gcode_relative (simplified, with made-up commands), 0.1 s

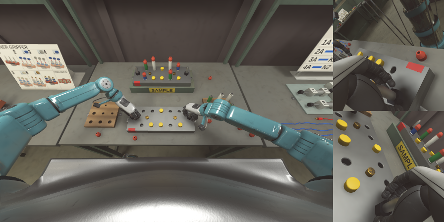R 392 -134 60, 0 -1 -100, 77 63 -1, 35, tips 15 22 124, 24 71 125, 6 72 125. L 397 200 60, 1 1 -100, 41 91 1, 35, tips 15 -22 124, 24 -71 125, 6 -71 125. Base. Head 0 60. Camera 96 0 636, 50 0 -87, 0 -100 0

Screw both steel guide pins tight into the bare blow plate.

T1 G91 G1 X0.1 Y-0.4 Z-0.1 A0.0 B0.1 C9.3 S34.3
T2 G91 G1 X-0.4 Y-0.2 Z0.1 A-0.2 B0.1 C9.2 S33.6
